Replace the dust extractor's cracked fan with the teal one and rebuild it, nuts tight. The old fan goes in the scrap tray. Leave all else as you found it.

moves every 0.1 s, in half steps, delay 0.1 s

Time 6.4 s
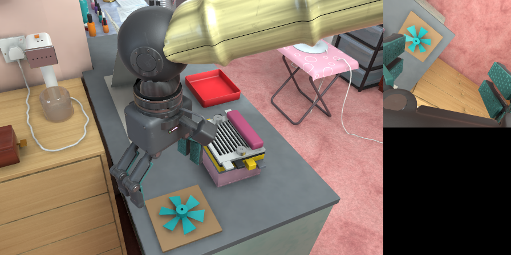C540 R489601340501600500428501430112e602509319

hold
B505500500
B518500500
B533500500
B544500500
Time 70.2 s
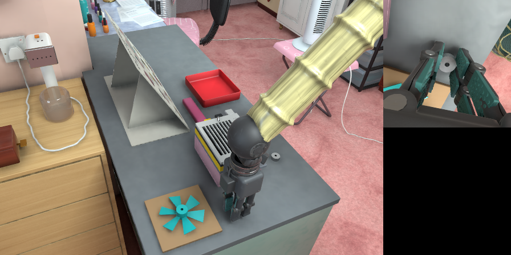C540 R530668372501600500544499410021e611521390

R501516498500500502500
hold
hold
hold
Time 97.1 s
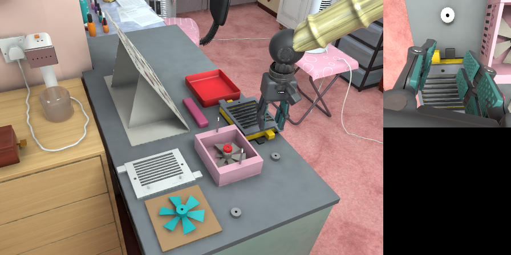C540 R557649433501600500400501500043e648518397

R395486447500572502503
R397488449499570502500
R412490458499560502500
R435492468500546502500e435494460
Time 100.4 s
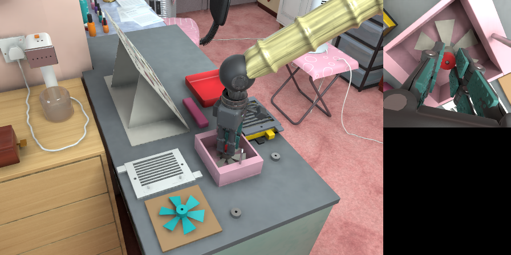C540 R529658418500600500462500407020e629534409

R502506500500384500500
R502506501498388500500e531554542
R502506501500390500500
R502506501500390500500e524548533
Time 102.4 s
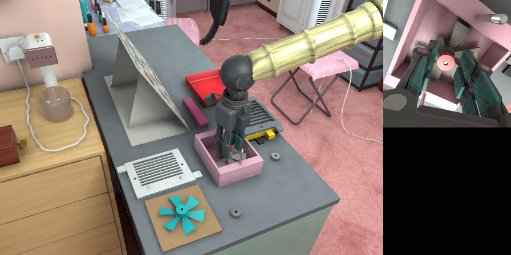C540 R529659418500600500585500552035e643563430

R498498500500608500500
R500500500500608498500e488468482
R500498498500608498500
R500500498500608500500e487464479
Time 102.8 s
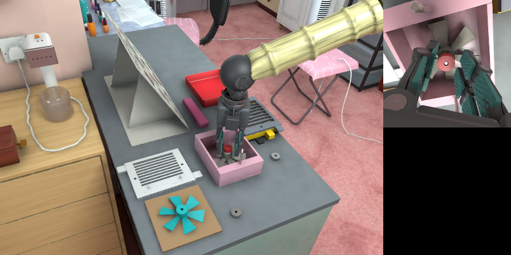C540 R529659418500600500597500475035e640556426

R498498500500608500500
R500500500500606500500e484462475
R500498498500606500500
R500498498500610500500e478458470
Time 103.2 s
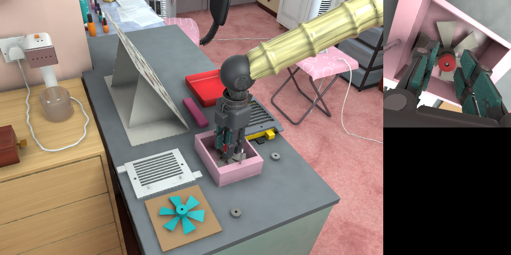C540 R529659418500600500557500418035e637548421

R500498498500612498500
R500500500500612498500
R498500500500612500500e469452458
R500498498500614500500
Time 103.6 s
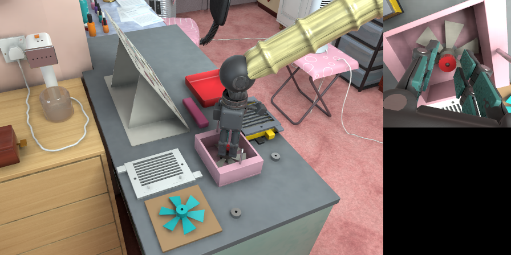C540 R529659418500600500467500406035e631538413

R500498500500616500500e461452448
R500498498500618500500
R500498498500618500500e452454438
R500498500500618500500
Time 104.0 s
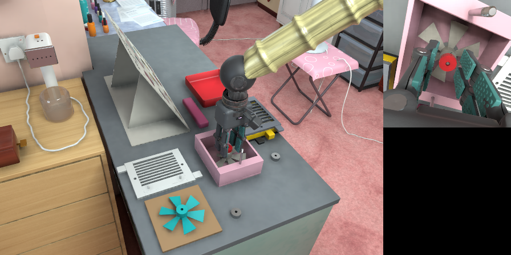C540 R529659418500600500406500465035e623527402

R500500500500618500500e443460434
R498500499500616500500
R500500498500618500500
R500498500500618500500e439476428
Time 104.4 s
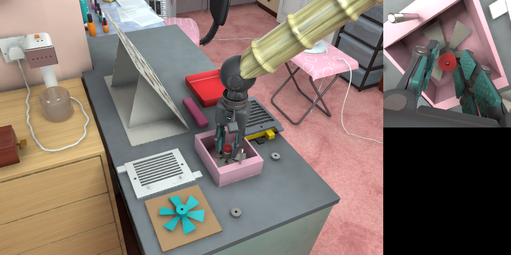C540 R529659418500600500414500551035e611518387

R500498500500618500500
R500500500500590500500
R498500500500542500500
R500500500500510500465
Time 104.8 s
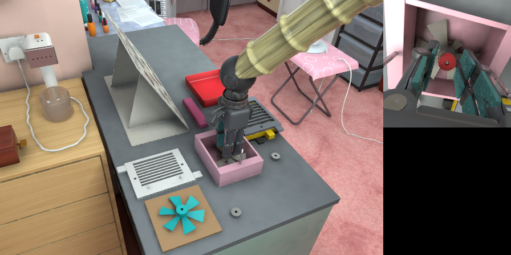C540 R529659418500600500471500596035e598514372

hold
hold
hold
hold
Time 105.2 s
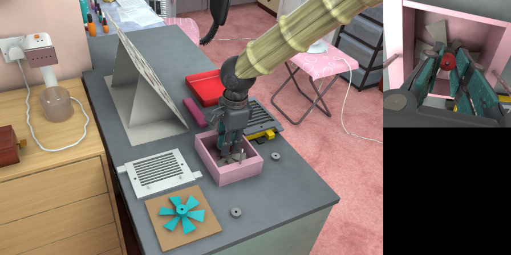C540 R529659418500600500472500596021e598514371

hold
R500500500500450500500e531508536
R500500498500400500500
R502500500498382500500e566522579
R500500500498380500500e570528584
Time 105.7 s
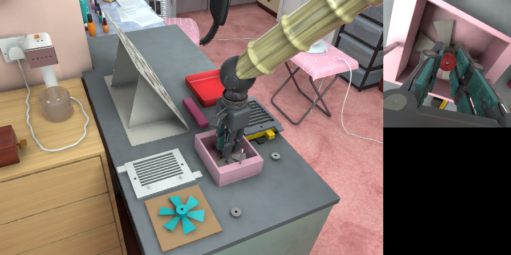C540 R529659418500600501440500580020e603515377

R500500498498382500500e567536583
R500500498498382500500e565540581
R500500498500382500500
R500500498500382500500e559550572
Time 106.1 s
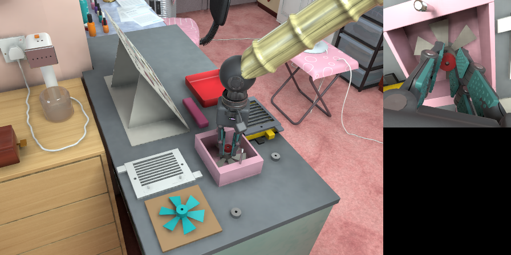C540 R529659418500600500400500504020e616521393

R500500498498382500500
R502500500498382500500
R500500500498382500500e545554559
R500500498498384500500e543558558
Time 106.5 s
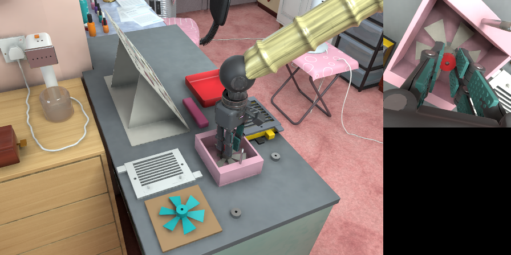C540 R529659418500600500434501425020e627531407

R500500498498386500500
R500500498498388500500e533554543
R500500498500390500500
R500500500498390500500e527550537
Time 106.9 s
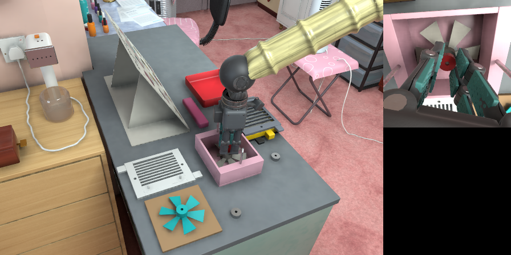C540 R529659418501600500514500401020e634543417

R500500500498392500500
R500500498500392500500e521544528
R500500498500392500500
R500500498500394500500
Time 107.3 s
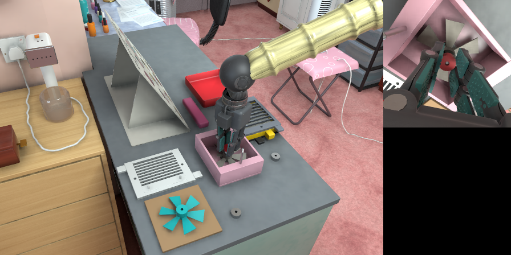C540 R529659418500600500582500443020e639552424

R500500498500392500500e515536521
R500500498500392500500
R500500500500392500500e513536520
R500500498500394500500
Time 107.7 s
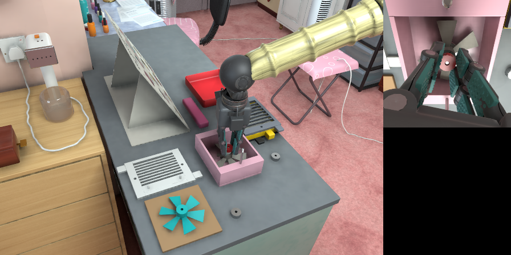C540 R529659418500600500598500520020e641560428

R500500500500398500515e510530514
R500502500500428500500
R500502498500468500500
hold
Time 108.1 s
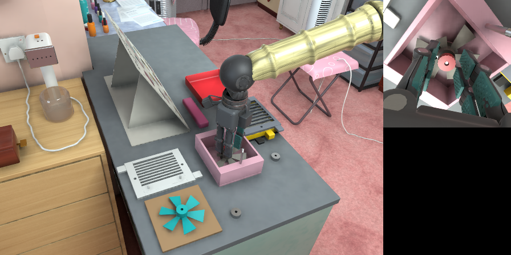C540 R529659418500600500562500578036e643566431

R500498498500502500500
R500498500500532500500
R500498500500574500500e498482492
R500498498500598500500
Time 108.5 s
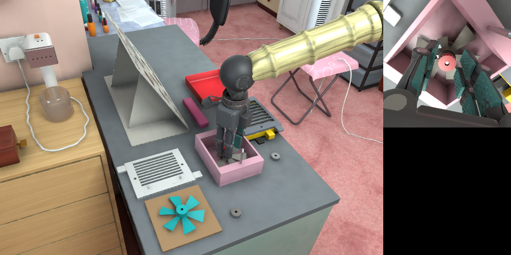C540 R529659418500600500562500578035e643565431

R500498498500604500500e492470485
R500498498500606500500
R500500500500608500500e490468484
R500500500500608500500
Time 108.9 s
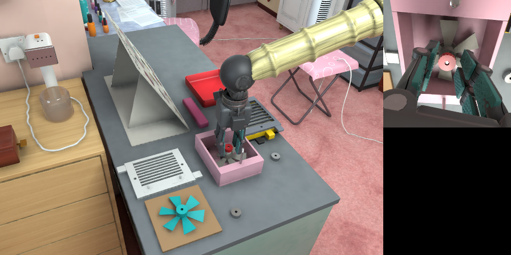C540 R529659418500600500600500507035e641559428

R500500500500608500500e487466480
R500498498500608500500
R500498498500606500500e484462475
R500498498498606500500
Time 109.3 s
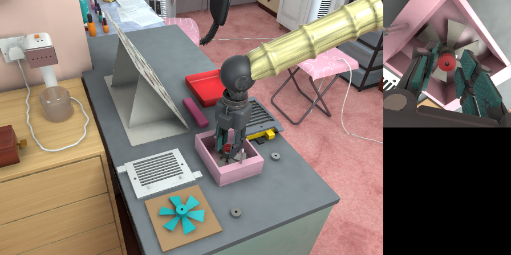C540 R529659418500600500573500432035e638551423

R500500500498610500500e478458470
R498498500500612498500e474454467
R500498498500612498500
R500498498500612500500e469452458
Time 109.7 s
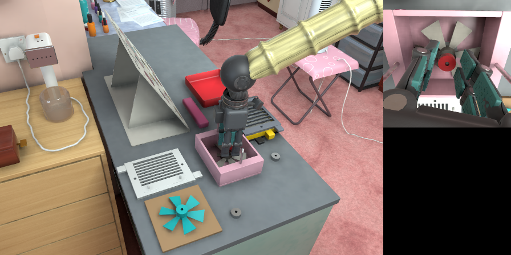C540 R529659418500600500500500400035e634542417

R500498500500614500500
R500500500500616498500e461452450
R500498498500618498500
R500498500500618500500e452452439
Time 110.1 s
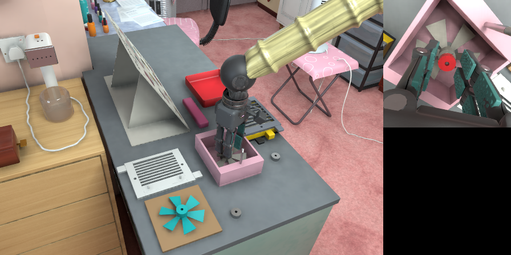C540 R529659418500600500424500435035e626531407

R500498500500618500500
R500500500500618500500e445458435
R498500499500618500500
R500500498500618500500e440468430
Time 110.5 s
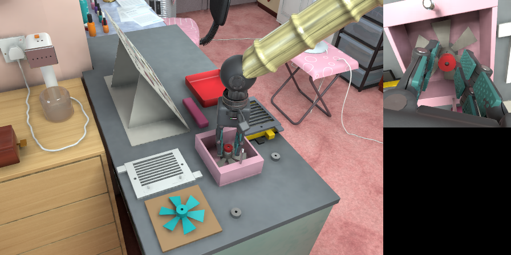C540 R529659418500600500402500518035e616521393

R500498500500618498500
R500498500500616498500
R500500500500594500500e451486440
R500500498500548500500
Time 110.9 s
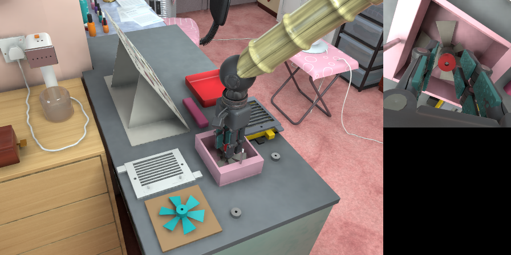C540 R529659418500600500452501588035e602515376

R500500500500514500465
R500500502
hold
hold
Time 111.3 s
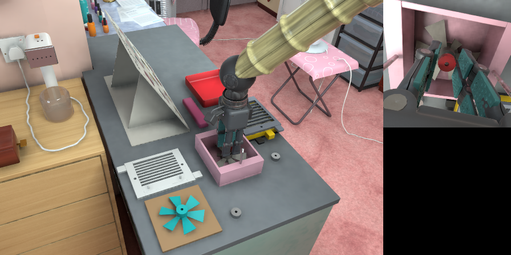C540 R529659418500600500473501596021e599514372

hold
hold
hold
hold
R500498498500450500500
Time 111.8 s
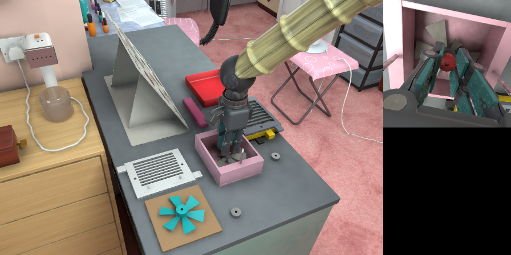C540 R529659418500600500473500596020e599514373

R500500498500400500500e555514565
R500500498500380502500
R500500498500380502500e568528578
R500500498500382502500
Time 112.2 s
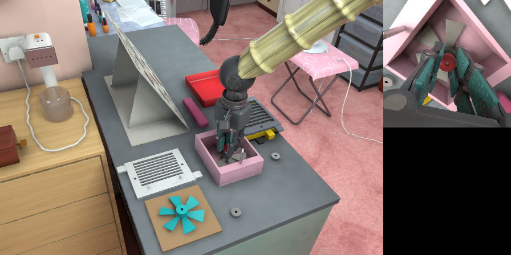C540 R529659418501600500417500556020e607517383

R500500498498382500500e566542577
R500500498498382500500
R500500498498380500500e559552574
R500500498498380500500
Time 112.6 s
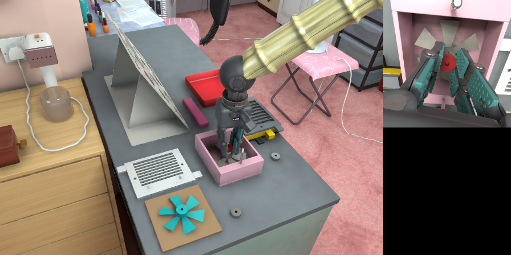C540 R529659418501600501404501471020e620525398

R500500498498382500500e550556564
R500500498498384500500
R500500498498386500500e539556552
R500500498498386500500
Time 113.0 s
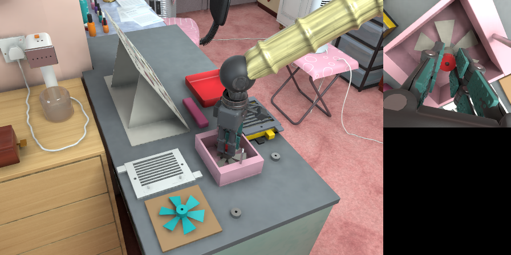C540 R529659418500600501462501407020e630535411

R500500498498388500500e531552542
R500500498498388500500
R500500498498392500500e525548535
R500500498500394500500
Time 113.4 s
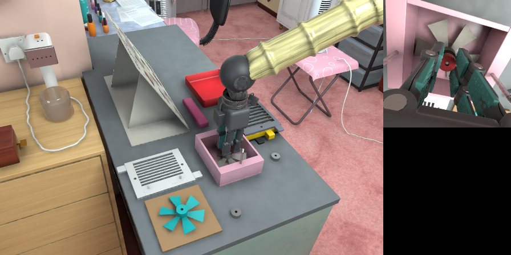C540 R529659418501600500544500410020e636546420

R500500498500392500500e521544528
R500500498498392500500
R500500498498392500500e516540523
R500500498500392500500
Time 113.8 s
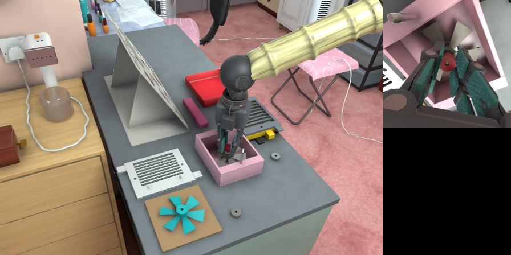C540 R529659418500600500595500470020e640555426

R500500498500394500500e512536518
R500500498500396500500
R500500498500398500500
R500500498500398500515e510530514
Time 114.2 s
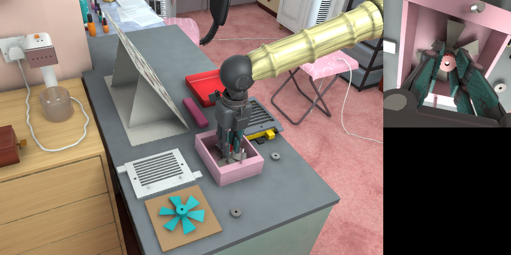C540 R529659418501600500593499538020e642562429

R500500498500424500500
R500500500500464500500
hold
R500500498
